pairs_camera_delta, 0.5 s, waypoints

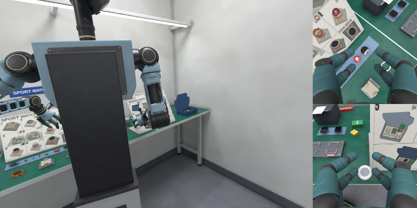R -148 160 1145, -48 46 75, 78 -16 60, 27, tips 19 -22 131, 19 22 131, -19 22 131, -19 -22 131. L -665 136 955, 11 68 72, 98 4 -19, 39, tips 19 28 131, 19 -28 131, -19 -27 131, -19 27 131. Base. Camera 506, -8 -97 -23

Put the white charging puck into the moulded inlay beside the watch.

R: position x=+132 y=-32 z=-10 rotation rx=-2.5 ry=-1.9 rz=+2.4 grip=+1 thumb thumb_x=+0 thumb_y=+0 thumb_z=+0 index index_x=+0 index_y=+0 index_z=-1 middle middle_x=+0 middle_y=-1 middle_z=+0 ring ring_x=+0 ring_y=+1 ring_z=-1 | L: position x=+0 y=+0 z=+0 rotation rx=-0.1 ry=+0.0 rz=-0.1 grip=+1 thumb thumb_x=+0 thumb_y=-1 thumb_z=+0 index index_x=+0 index_y=+0 index_z=+0 middle middle_x=+0 middle_y=+0 middle_z=+0 ring ring_x=+0 ring_y=+0 ring_z=+1 | base forward=+0 left=+0 turn_left=+0.0
